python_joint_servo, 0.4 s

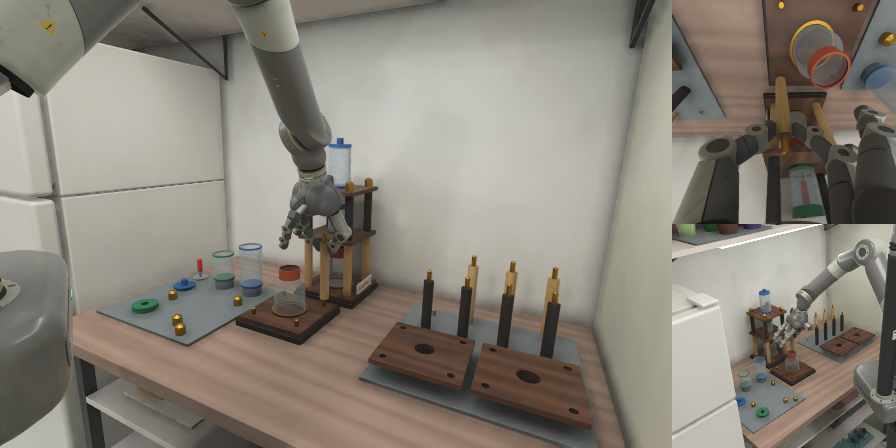R joints -5 36 26 101 -32 28 -78, 652 292 182, 32 23 -92, -43 90 7, 15, tips 0 -20 175, 30 99 175, 0 17 177, -30 99 175. Torso joints 799. Base. Camera 187 -419 417, 56 80 -21, 82 -57 2
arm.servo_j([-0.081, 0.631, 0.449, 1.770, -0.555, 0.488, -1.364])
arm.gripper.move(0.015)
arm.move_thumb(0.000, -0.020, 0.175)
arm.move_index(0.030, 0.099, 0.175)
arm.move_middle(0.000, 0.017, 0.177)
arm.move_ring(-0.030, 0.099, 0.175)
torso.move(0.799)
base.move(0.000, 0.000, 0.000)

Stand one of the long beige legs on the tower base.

arm.servo_j([-0.093, 0.646, 0.435, 1.772, -0.561, 0.465, -1.347])
arm.gripper.move(0.000)
arm.move_thumb(0.000, 0.006, 0.162)
arm.move_middle(0.000, -0.024, 0.154)
